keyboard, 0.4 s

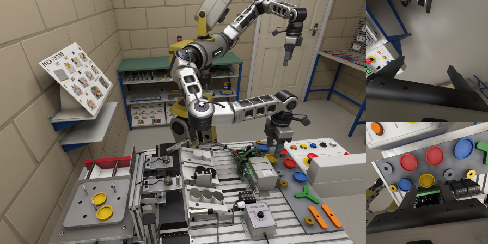R 330 534 634, -1 100 0, 8 0 -100, 54. L 526 323 1083, 0 100 0, 53 0 85, 110. Base. Camera 1485, -2 53 85, 100 4 0

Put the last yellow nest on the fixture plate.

R> f4
